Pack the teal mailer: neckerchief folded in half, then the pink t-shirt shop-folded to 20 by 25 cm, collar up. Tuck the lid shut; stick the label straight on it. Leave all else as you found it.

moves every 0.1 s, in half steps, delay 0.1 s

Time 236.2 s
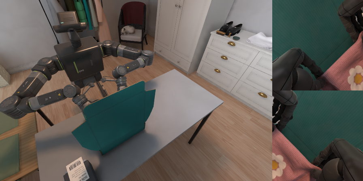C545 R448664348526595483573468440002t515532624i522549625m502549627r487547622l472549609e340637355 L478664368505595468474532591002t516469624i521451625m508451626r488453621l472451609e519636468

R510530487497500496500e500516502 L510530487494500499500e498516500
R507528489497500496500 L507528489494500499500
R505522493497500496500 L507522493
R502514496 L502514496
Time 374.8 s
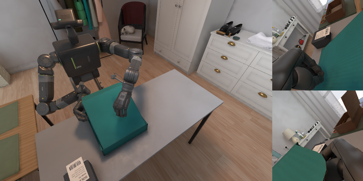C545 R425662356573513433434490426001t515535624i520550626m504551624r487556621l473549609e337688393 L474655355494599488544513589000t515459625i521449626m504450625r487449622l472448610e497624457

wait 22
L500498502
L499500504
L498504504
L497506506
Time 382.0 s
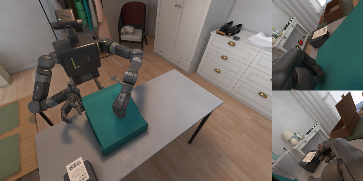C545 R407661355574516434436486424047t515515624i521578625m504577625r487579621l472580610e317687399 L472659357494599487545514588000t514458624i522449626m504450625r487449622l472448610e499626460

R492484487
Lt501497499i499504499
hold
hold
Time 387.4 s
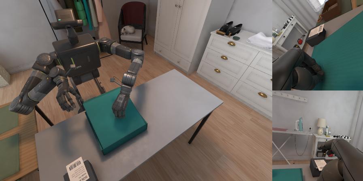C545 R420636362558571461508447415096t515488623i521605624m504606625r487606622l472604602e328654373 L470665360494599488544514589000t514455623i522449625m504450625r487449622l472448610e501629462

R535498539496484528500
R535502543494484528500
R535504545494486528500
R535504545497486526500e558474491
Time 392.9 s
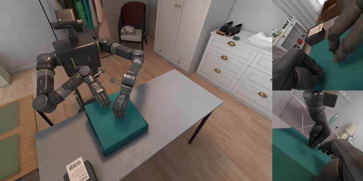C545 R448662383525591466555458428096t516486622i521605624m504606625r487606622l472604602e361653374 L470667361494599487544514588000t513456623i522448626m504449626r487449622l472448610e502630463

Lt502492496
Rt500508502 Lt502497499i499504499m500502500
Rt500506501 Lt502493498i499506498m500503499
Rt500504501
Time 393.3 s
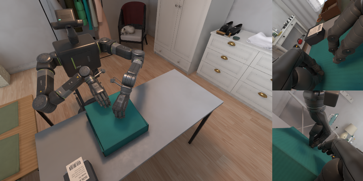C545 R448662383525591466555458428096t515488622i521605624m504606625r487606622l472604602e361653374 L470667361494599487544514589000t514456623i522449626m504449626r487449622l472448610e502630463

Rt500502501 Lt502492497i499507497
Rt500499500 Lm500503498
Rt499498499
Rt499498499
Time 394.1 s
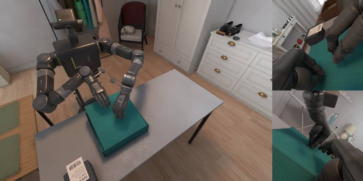C545 R448662383525591466555458428096t515482620i521605624m504606625r487606622l472604602e361653374 L470667361494599487544514588000t514455623i522449626m504450625r487449622l472448610e502631463

Lt502495499i499505498m501502499
R498498502e498492498 L500496500t502498500i499504499
R495498505 L502490498
R493496507 L505486495498498500500m500502499
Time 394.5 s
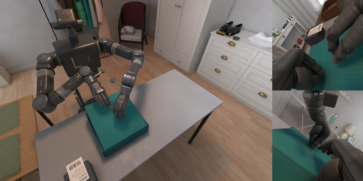C545 R448662383526591466555458428096t515482620i521605624m504606625r487606622l472604602e361652373 L470667361494599488544514589000t514456624i522448626m504449625r487449622l472448610e501630463

R493496509 L505484491496498501500t502496499i499505498
L510488483494496501500t502495498i499505498
R497498506 L513494477494496503500t502494498i499505498m500503499
Rt499501500 L518500472494496503500t502492497i499507497
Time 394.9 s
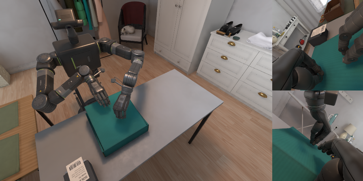C545 R447661384525591466555458428096t514483620i521605624m504606625r487606622l472604602e361652373 L472665358493598484542517589000t514456623i521449626m504449625r487449622l472448610e501631462

L520504466492496503500t502491497
L523506463492496503500t502495498i499505498
L523508463492496503500t502499499i500503499m500501499
L521510464492496503500i500503499
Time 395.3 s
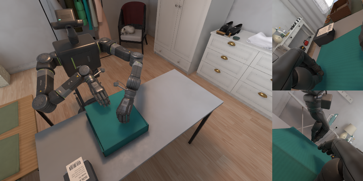C545 R447661384525591466555458428096t514484620i521605624m504606625r487606622l472604602e361652373 L477666350491597479539523589000t514456623i521449626m504450625r487449622l472448610e497633458

L522510467492496503500
L520512468494496501500t501499500
Rt500500501 L518514470494496501500i500502499
L515516474
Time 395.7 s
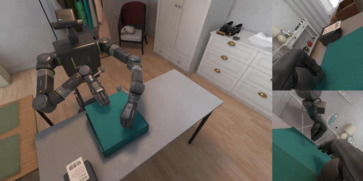C545 R447661384525591466555458428096t514484620i521605624m504606625r487606622l472604602e361652373 L481669343490596474537528589000t514457623i522449626m504450625r487449622l472448610e492636453

L513514477496498501500
L510510483496498501500
Rt501501500 L507508489
L505504495
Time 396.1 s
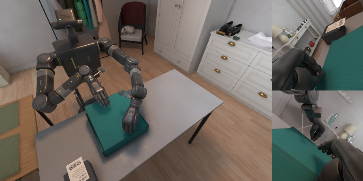C545 R447661384525591466555458428096t514483620i521605624m504606625r487606622l472604602e361652373 L484672339489595472535530589000t514457623i522448625m504450625r487449622l472448610e488638449

hold
hold
L498498502
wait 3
L502498498
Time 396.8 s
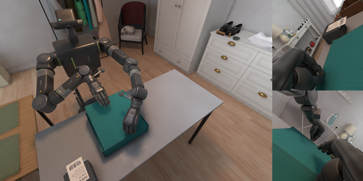C545 R447661384525591466555458428096t515484620i521605624m504606625r487606622l472604602e361652373 L484672338489595472535530589000t514457623i522448625m504450625r487449622l472448610e488638449

L505500493
L505502491
L505502491
hold
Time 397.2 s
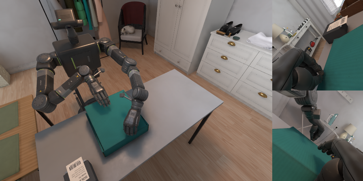C545 R447661384525591466555458428096t515484620i521605624m504606625r487606622l472604602e361652373 L485673336489595472535530589000t514457623i522448625m504450625r487449622l472448610e484637446

hold
hold
L499498504
hold
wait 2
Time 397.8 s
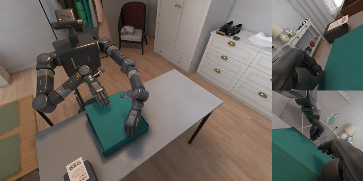C545 R447661384526591466555458428096t515483620i521605624m504606625r487606622l472604602e361652373 L486673336489595472535530589000t514457623i522448625m504450625r487449622l472448610e483637445

Rt500501500 L498502502
L498506502
L498510504
L499510504
L499512504t501496498i499504499m501502499
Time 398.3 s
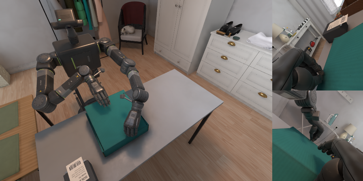C545 R447661384526591466555458428096t515484620i521605624m504606625r487606622l472604602e361652373 L486675336489595472535530588000t514456623i522448626m504449625r487449622l472448610e483638445

Lt501493497i499506498m501503499
hold
L498510502
L498510502500500500500
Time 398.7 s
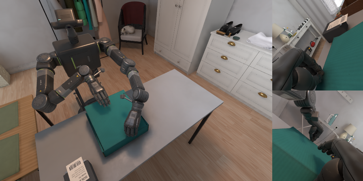C545 R447661384525591466555458428096t514484620i521605624m504606625r487606622l472604602e361652373 L486675336489595472535531588000t514454622i522448626m504449626r487449622l472448610e483638445

hold
L498512502t501495498
Lt501496498i500505498m500503498
hold
Li499506498
Lt501495499
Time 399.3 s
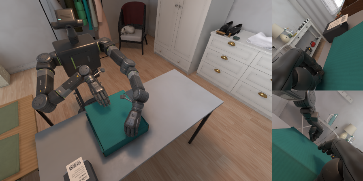C545 R447661384525591466555458428096t515484620i521605624m504606625r487606622l472604602e361652373 L486675336489595471535531588000t514454621i522448626m504449625r487449622l472448610e483638445

Lm500503499
L498512504i499506498
Lt502495498
Li498507497
hold
Lt503494499i498508497m501504498
Lt503494499
Rt501500501
hold
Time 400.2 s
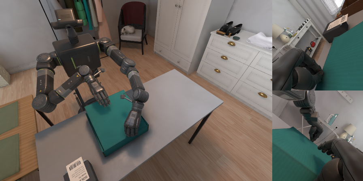C545 R447661384526591466555458428096t515484620i521605624m504606625r487606622l472604602e361652373 L486675336489595471535531588000t513452622i521447626m504448626r487449622l472448610e483638445

hold
Rt501501500
R500500498
R503502494
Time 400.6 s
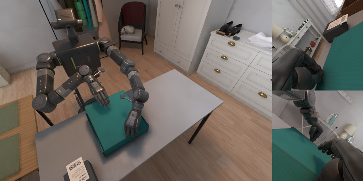C545 R447661384526591466555458428096t515483620i521605624m504606625r487606622l472604602e361652373 L486675336489595471535531588000t513452622i521447626m504448626r487449622l472448610e483638445

R505504493t500501500 Lm500505498
R505504491500500500500t500501501
R505502489t500501501
R505500489
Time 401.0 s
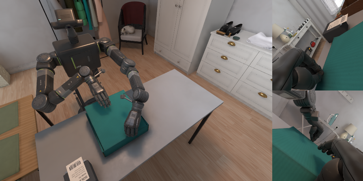C545 R448662383525591466555458428096t515480619i521605624m504606625r487606622l472604602e360652373 L486675336489595471535531588000t513452622i521447626m504448626r487449622l472448610e483638445

R507500489
R507498489
R507498489t499505502
R505496491
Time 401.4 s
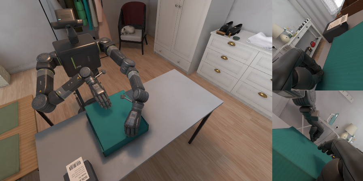C545 R450662381525591467555458428096t515477617i521605624m504606625r487606622l472604602e360652373 L486675336489595471535531588000t513452622i521447626m504448626r487449622l472448610e483638445

R503496492t499506503
R503496494
hold
Rt499507503
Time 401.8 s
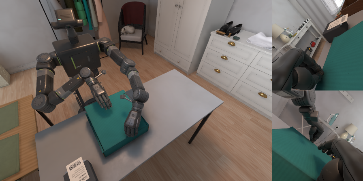C545 R450662380525591467555458428096t515476617i521605624m504606625r487606622l472604602e360652373 L486675336489595471535531588000t513452622i521447626m504448626r487449622l472448610e483638445

Rt499507503 L496514501
Rt498507503
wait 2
R501496496 L496514501502500500500
R501492496
R503490494
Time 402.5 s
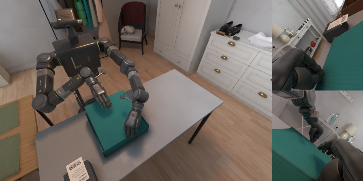C545 R450662380525591467555458428096t514477617i521605624m504606625r487606622l472604602e360652373 L486675336489595471535531588000t513452622i521447626m504448626r487449622l472448610e483638445

R502492496
hold
L496514503
hold
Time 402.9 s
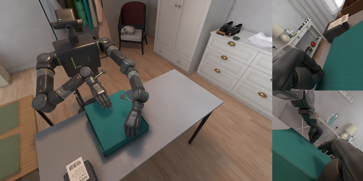C545 R451661380525591467555458428096t513477616i521605624m504606625r487606622l472604602e361652373 L486675336489595471535531588000t513452622i521447626m504448626r487449622l472448610e483638445

hold
Rt504498501
Rt505502503
hold
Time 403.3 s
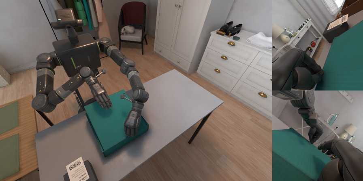C545 R451661379525591466555458428096t515474616i521605624m504606625r487606622l472604602e361652373 L486675336489595471535531588000t513452622i521447626m504448626r487449622l472448610e483638445

hold
R500498500t503504502
Rt503503502
Rt503503502
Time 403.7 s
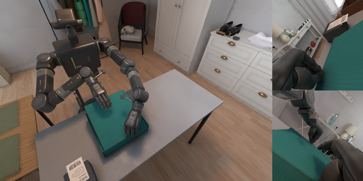C545 R450661379525591467555458428096t517475618i521605624m504606625r487606622l472604602e361652373 L486675336489595471535531588000t513452622i521447626m504448626r487449622l472448610e483638445

Rt503504502
Rt503505502
Rt503506503
hold
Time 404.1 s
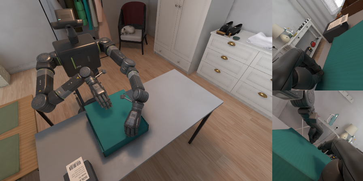C545 R450661379525591467555458428096t518476618i521605624m504606625r487606622l472604602e361651373 L486675336489595471535531588000t513452622i521447626m504448626r487449622l472448610e483638445

Rt503506502
hold
Rt502514506
Rt503518505
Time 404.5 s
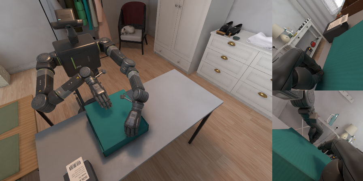C545 R450661379525591467555458428096t518479619i521605624m504606625r487606622l472604602e361651373 L486675336489595471535531588000t513452622i521447626m504448626r487449622l472448610e483638445

Rt500525506
Rt499531505
Rt500536502
Rt502537500
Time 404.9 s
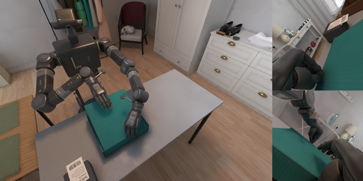C545 R450661380525591467555458428091t516499625i521605624m504606625r487606622l472604602e361651373 L486675336489595471535531588000t513452622i521447626m504448626r487449622l472448610e483638445

Rt504536497
Rt506533494
Rt505522494
Rt503502499 Lt503499500i500508497r500504500l500504500
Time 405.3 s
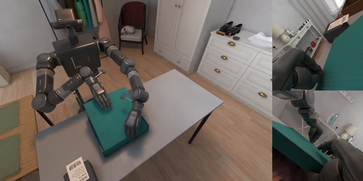C545 R450661379525591466555458428059t520532622i521605624m504606625r487606622l472604602e361651373 L486675336489595470535532588000t513452622i521447626m504448626r487449622l472448610e483638445

Rt501480501 L496516503t503500500
Rt500472501 L496514503
Rt498475501
Rt497482500 Lm500504498
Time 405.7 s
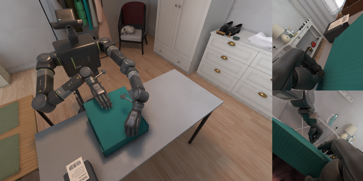C545 R451661379525591466555458428086t521505623i521605624m504606625r487606622l472604602e361651373 L486675336489595470535532588000t514453622i522447626m504449626r487453622l472451610e483638445

Rt494489500 L495514505
Rt494498500
Rt495501500
hold
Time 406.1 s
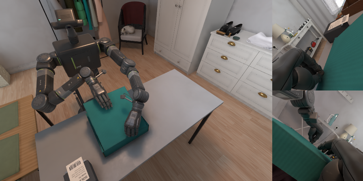C545 R451661379525591466555458428096t516493623i521605624m504606625r487606622l472604602e361652373 L486675336489595470535532588000t514453622i522447626m503449626r487453622l472452610e483638445

hold
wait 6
R500498498502500502500
R500498498504498502500
R501498496505498505500
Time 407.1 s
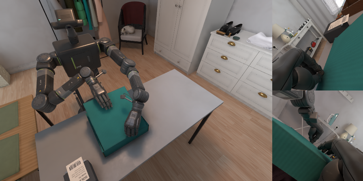C545 R451661379525591467555459427096t516493623i521605624m504606625r487606622l472604602e361651373 L486675336489595470535532588000t514453622i522447626m503449626r487453622l472452610e483638445

R501498496505500505500
R500500498505500505500
R500502498505500505500
R500502498507500505500 L495514505
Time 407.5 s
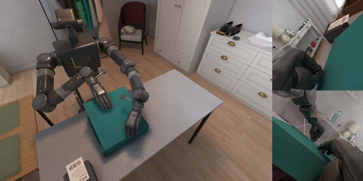C545 R451661379522593471557464426096t515493623i521605624m504606625r487606622l472604602e362651373 L486675336489595470535532588000t514453622i522447626m503449626r487453622l472452610e483638445

R502504498507500505500
R500506500507498505500
R500510502
R498514504503500504500t499503501
